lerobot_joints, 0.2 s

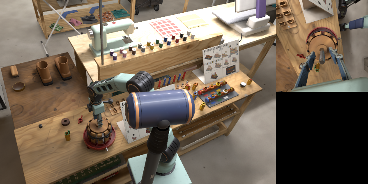R joints -37 25 -4 109 2 46 112, 413 256 205, 0 0 -100, -99 -17 0, 58. Torso joints 377. Base. Camera -443 394 1378, 63 -28 -72, -33 -94 8
{"j1.pos": -36.8, "j2.pos": 25.1, "j3.pos": -3.7, "j4.pos": 108.9, "j5.pos": 2.2, "j6.pos": 46.0, "j7.pos": 112.2, "grip.pos": 42, "t1.pos": 377.1, "forward.pos": 0.0, "left.pos": 0.0, "turn_left.pos": 0.0}

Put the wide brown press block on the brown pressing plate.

{"j1.pos": -38.9, "j2.pos": 27.2, "j3.pos": -1.3, "j4.pos": 103.3, "j5.pos": -0.3, "j6.pos": 48.5, "j7.pos": 107.3, "grip.pos": 45, "t1.pos": 376.9, "forward.pos": -0.2, "left.pos": 0.1, "turn_left.pos": 0.0}
